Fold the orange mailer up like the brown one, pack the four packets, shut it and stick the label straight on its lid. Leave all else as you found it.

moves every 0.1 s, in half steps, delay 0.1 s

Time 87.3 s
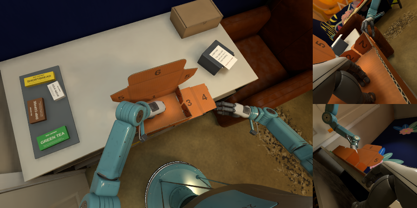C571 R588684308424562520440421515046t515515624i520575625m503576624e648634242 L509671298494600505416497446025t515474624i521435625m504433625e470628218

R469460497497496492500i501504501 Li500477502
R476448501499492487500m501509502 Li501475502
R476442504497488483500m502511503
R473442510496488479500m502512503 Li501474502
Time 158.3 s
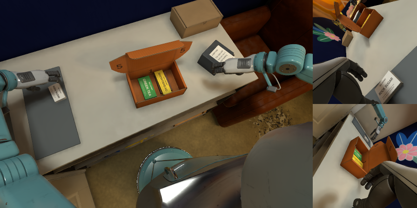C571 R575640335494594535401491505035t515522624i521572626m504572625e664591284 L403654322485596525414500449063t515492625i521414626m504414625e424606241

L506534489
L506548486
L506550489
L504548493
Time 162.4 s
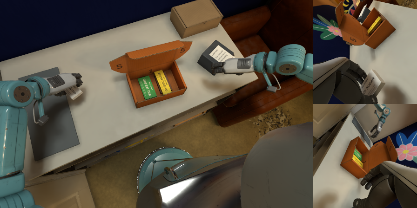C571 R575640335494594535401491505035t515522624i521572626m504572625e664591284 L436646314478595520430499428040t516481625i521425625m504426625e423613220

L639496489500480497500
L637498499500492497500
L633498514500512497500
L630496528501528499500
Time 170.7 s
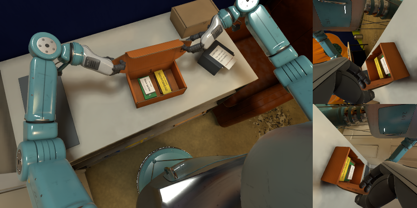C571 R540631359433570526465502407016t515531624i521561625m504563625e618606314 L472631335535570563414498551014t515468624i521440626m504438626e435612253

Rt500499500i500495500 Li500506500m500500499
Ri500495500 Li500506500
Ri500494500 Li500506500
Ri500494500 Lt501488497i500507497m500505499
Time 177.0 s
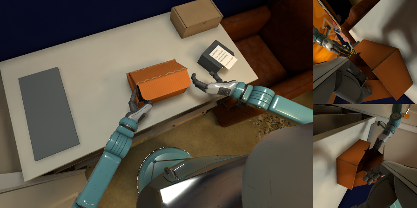C571 R559645334473547584404492474068t515506624i521588626m505588625e658616266 L491648315474515595404490476000t515460622i520448625m505447623e450636199

R480416520438548494500e432526599
R477416517438548494500e401528616
R470424513436550496500
R455436508436556501500
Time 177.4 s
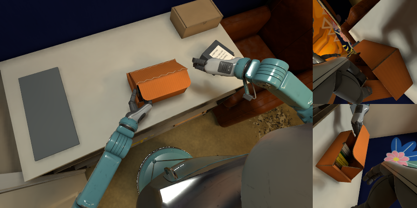C571 R556629337500581559401492511067t515506624i521588626m505588625e645620285 L491648315474515595404490475000t515460622i520448625m505447623e450636199

R435450497439564507500
R419468484442570513500e360478578
R410482477446574517500e391458563
R405492476450578518500e409452551
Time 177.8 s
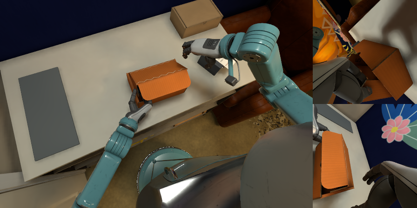C571 R542620333512598515418501557067t515506624i521588626m505588625e613620305 L491648315474515595404490475000t515460622i520448625m505447623e450636199

R405498476453576518500e418456537
R414504476459570518500e433464524
R431516479466556517500e458474514
R456536487477536511500e490486507
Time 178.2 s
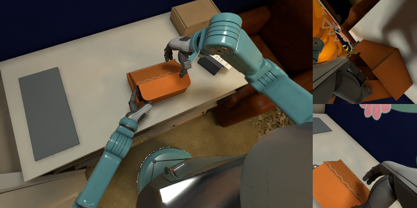C571 R521621326496597477460519589067t515506624i521588626m505588625e594609314 L491648315474515595404490475000t515460622i520448625m505447623e450636199

R477554494489518506500e513500501
R493564499496508504500e523516492
R500558500
R500532500
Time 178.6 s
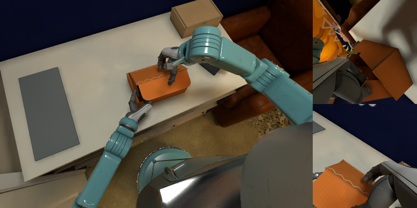C571 R518633325491596472467523591067t515506624i521588626m505588625e597611313 L491648315474515595404490475000t515460622i520448625m505447623e450636199

hold
hold
hold
Le513506496
Le525510492
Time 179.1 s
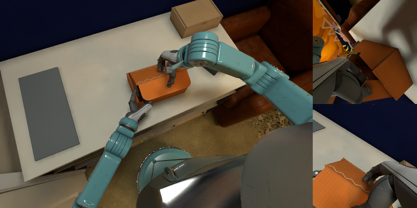C571 R517634325491596472467523592067t515506624i521588626m505588625e597612313 L491648315474515595404490475000t515460622i520448625m505447623e450636199

Lt499480491e531512489
Le534514489
Le537514489
Le535512490
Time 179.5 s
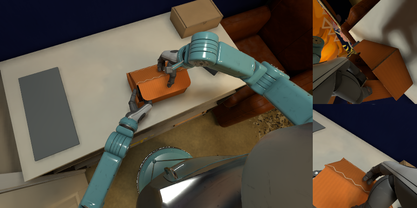C571 R517634325491596472467523591067t515506624i521588626m505588625e597612313 L491648315474515595404490475000t515460622i520448625m505447623e455638197

hold
hold
Li499524486
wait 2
Lt499490496i500513494m500500499
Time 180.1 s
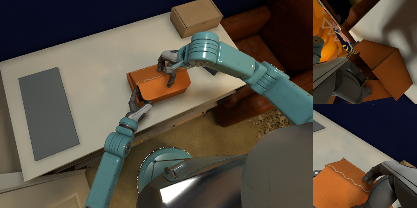C571 R517634325491596473467523591067t515506624i521588626m505588625e597612313 L491648315474515595404490475000t515460622i522447625m505447623e460639196

Lt499500500i499500500m500501500
Lt500501500i499499500m500499500
Lt500501500i499499500m500498500
Lt500502500i500499500m500497500
Lt500502500i500498500m500497501
Lt501510501i500488499m500491501
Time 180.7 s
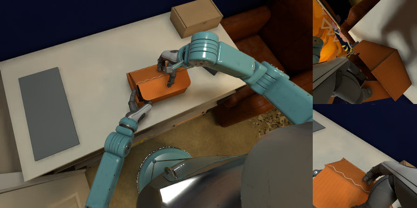C571 R517634325491596472467523591067t515506624i521588626m505588625e597612313 L491649315474516595404489475002t514462622i520445625m505445623e460640196

Lt501512501i500485499m500488501
Rm499500500 Lt501510501i501488500m500490501
Lt500506501i501495501m499494501
hold
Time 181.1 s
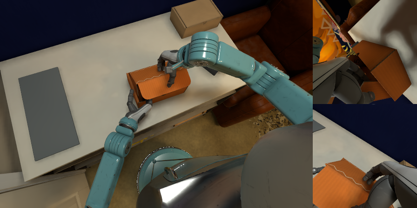C571 R517634325491596473467523592067t515506624i521588626m504588625e597612313 L491649315474516595404489475027t515474623i521431625m505433625e460640196

hold
hold
Lm500499500
L504496484
L511492458
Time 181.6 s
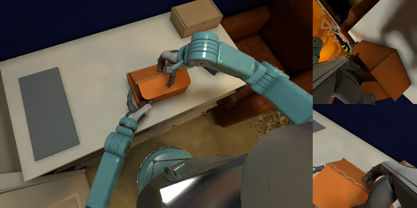C571 R517634325491596473467523591067t515506624i521588626m504588625e597612313 L491649315474516595404489475030t515476624i521431626m504431625e460640196

L503492443499498496500
Rm501499501 L482496450494496492500
L453502465492496486500
L426508477487494479500
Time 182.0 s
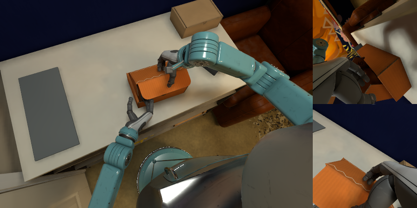C571 R517634325491596473467523592068t515506624i521588626m504589625e597612313 L491648305473519594404491474030t515476624i521431626m504431625e460636186

Rm500499500 L414508498477492475500e429462503
L418506525466494469500e435478537
L435500559455496466500e448498583
L453496589443498466500e463514633
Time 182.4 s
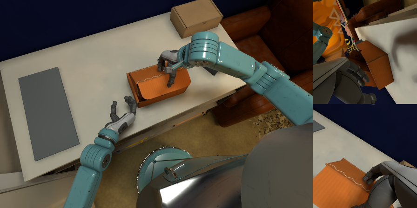C571 R517634325491596473467523592068t515506624i521588626m504588626e597612313 L475650304475539589405505471030t515476624i521431626m504431625e445629187

L464490606438500466500e471510670
L470490612435502466500e479490682
Rm500498499 L469490613436502467500e491468687
L477490605442502470500
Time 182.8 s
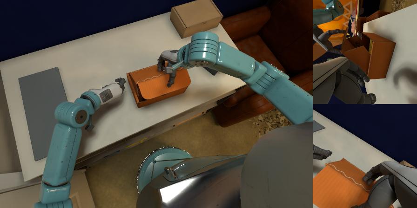C571 R517634325491596473467523592067t515506624i521588626m504588626e597612313 L465650327492581558408516465030t515476624i521431626m504431625e438628229

L493496592452502474500
Rm499499500 L503502585459500479500
L532516572470500487500
L571530559483500494500
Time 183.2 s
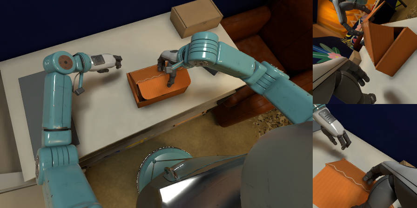C571 R517634325491596473467523592067t515506624i521588626m504588625e597612313 L465651343508595530410520460030t515476624i521431626m504431625e442619253

L596540545493498501500
L603540535500498506500
L585532514
L559520492
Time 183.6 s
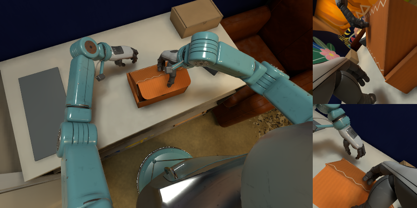C571 R517634325491596473467523591067t515506624i521588626m504588625e597612313 L483658353509597522411518459030t515476624i521431626m504431625e455617265

L540512475
L530508468
L516504476
Rm501499501 L506500489500500500500
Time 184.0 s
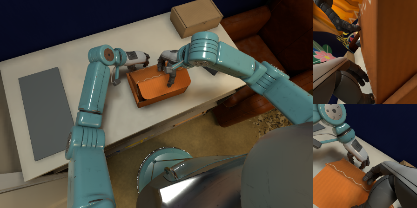C571 R517634325491596473467523592067t515506624i521588626m504588625e597612313 L493661349508597523411518459030t515476624i521431626m504431625e457623261

L501500499
hold
Rt500503500i500499500m500498500
R504506501508498503500t500509501i500494500m500492500
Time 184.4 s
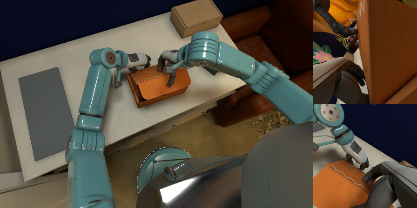C571 R517634325491596473467523592067t515506624i521588626m504587626e597612313 L494661348508597523411517459030t515476624i521431626m504431625e457623260

R508510503518496507500t500513501i500489500m500488500
R508512500525496509500t500512500i500489500m500499500
R506514497525498509500t499501500i501500500m500499500
R503516497525500509500t499503499i500501500m500499499
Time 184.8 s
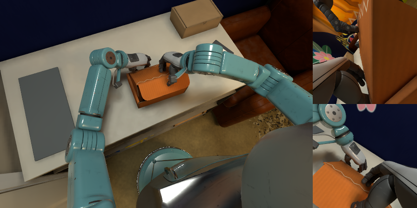C571 R519636326486598488464506593050t516515625i521578626m505582626e603615311 L494661348508597523411518459030t515476624i521431626m504431625e457623260

R501514499527502510500t499505499i500498499m500494499
R501514499527502510500t499507499
R501512499524500510500
hold
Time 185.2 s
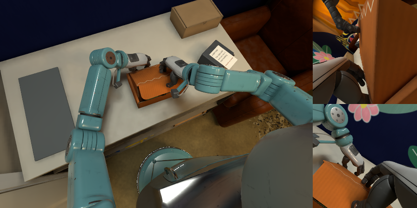C571 R519638325479598506465487593044t517518624i521576625m505577625e607618308 L494661348508597523411518459030t515476624i521431626m504431625e457623260

hold
Lt501500501
R500500500500500500500
hold
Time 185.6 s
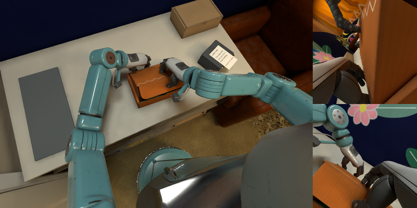C571 R519638325478597507465485592043t516518624i521576625m505577625e607618308 L494661348508597523411518459030t515476625i521431626m504431625e457623260

Rt499505500i500497500m500497500
hold
hold
R499510504516500504500 L500502503t500499499
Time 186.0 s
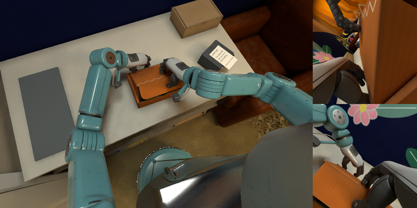C571 R519638325478597507464485592041t516519624i521573625m505577625e607618308 L494661348508597523411518459030t515476625i521431626m504431625e457623260

R499518504528500509500
R501520501530500510500 L501502501
R500514503527500510500 Li500499499
R499510501 Lt501500500
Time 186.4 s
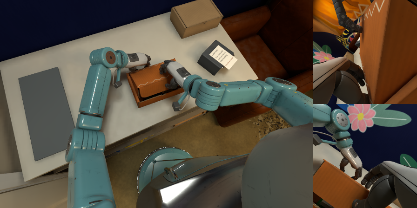C571 R518640326473593523465468588039t516519624i521573625m505574625e610621305 L494661349508597523411518459029t515475624i521431626m504431625e457623261

R499506501506502503500
hold
R499502504503500500500
Lt501499500i500498501
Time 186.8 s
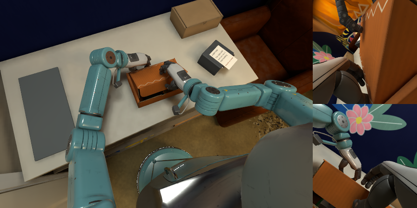C571 R518641326471592527467463587039t515520624i521573625m505574625e611623303 L494661349508597523411518459029t515475624i521431625m504431625e457623261

Lt501495499i500501500m500501500
R500500500500500500500 L500500500t501491498i500504499m500503499
Lt501491498i500505499
hold
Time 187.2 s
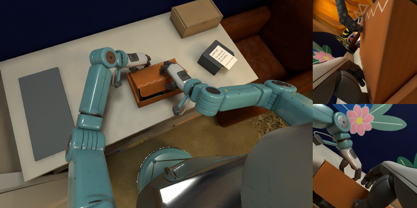C571 R518641325471592527466464587039t515520624i521573625m505574625e612623303 L494661349508597523411518459020t515468623i521433624m504433624e457623261

R499502504 Li500503500
hold
Lt500503501i500501500
R499504507 Lt500505502i500499501m500499501
R497504508501502501500 L499502499t500506502
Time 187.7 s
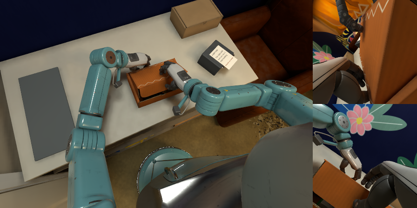C571 R518641326471592527466464587038t515520624i521573625m505574625e612623303 L494661349508597523411518459019t515468623i520434625m504433624e457623261

Li501498500m500499501
Lt500503500m500499500
Lt500503500
hold
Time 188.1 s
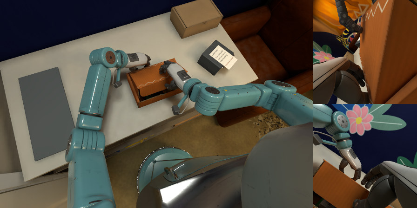C571 R518641326471592527467463587038t515520624i521573625m505574625e611623303 L494661349508597523411518458024t515472624i521433625m504432625e457623261

R500502506503500500500
R500504511504498501500
R500508514508496503500 Lt501501500
R501514507514496506500 Li500499500
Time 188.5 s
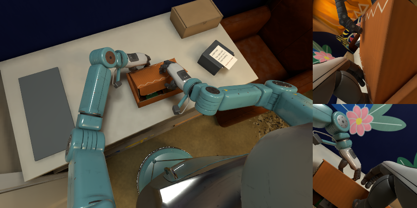C571 R518641327469591529466461585039t516520624i521573625m505574625e613623303 L493661349508597523411518458026t515473624i521433625m504432625e457623261

R501520499520498509500 L501502499
R503524494520500509500
R504524493520502509500t500505499i500498500m500497500 Li500499501
R504526493518502507500
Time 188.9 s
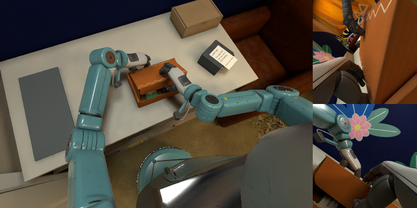C571 R518644326465585539467449580039t516520624i521573625m505575625e616625300 L493661349508597523411518458027t515474624i521432625m504432625e457623261

R504524493514500506500 Lt500501500
R503516497
hold
hold
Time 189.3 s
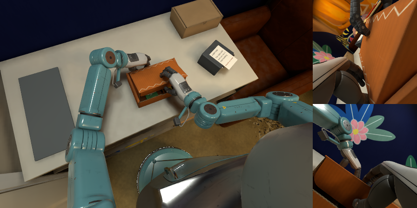C571 R519647325462580546469442575038t516520624i521573625m505574625e618628296 L493661349508597523411518458027t515474624i520432625m504432625e457623261

R504508493493500496500t500503500i500499500m500498500
R507510484487500493500t500501500m500499500e501494507
R507510484484500493500t500499500i500500499m500499500
R506504489483500494500t500499500i500501500m500499499
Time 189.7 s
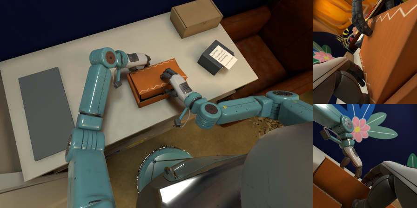C571 R520649323465584541467448579044t516518624i521575625m505578626e618627297 L494661349508597523411518459028t515474624i521432625m504432625e457623261

R504502490483500494500i500501500m500499499 Lt500501501i501499500m500499501
R504500490484500493500t500499500i500501500m500499499
R503500492490500496500t500494500i500506500m500503499 Li500499500m500499500
Rt500489500i500513500m500508499
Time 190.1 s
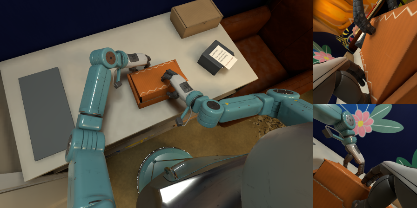C571 R521649321468589533465457583047t516517624i521577625m505581626e617626298 L494661349508597523411518459030t515475625i521431625m504431626e457623261

Ri500512500m499508499
Rt499494500i500506500m499505500
R500500500m500501500
R500500497496500499500i500499500m500499500
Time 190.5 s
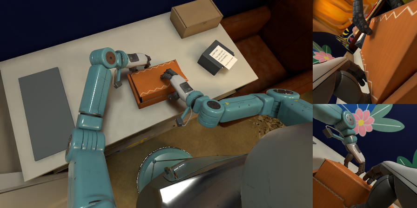C571 R521649321468589532465458584067t515507624i521588625m504589625e617626298 L494661349508597523411518459030t515475625i521431625m504430625e457623261

R506498489486500494500
R507498482479498490500
R506510483484498493500
R503522489m500497500
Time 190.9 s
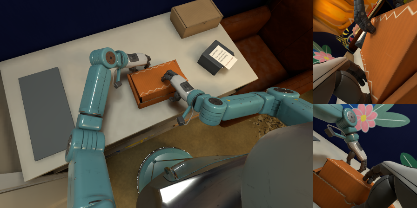C571 R522648318472593523463468587068t515506624i521588625m504591625e617626298 L494661349508597523411518459030t515475625i521431625m504430625e457623261

R503528492m500495500
R503526494m500494500
R503524494m500493500
R501522496
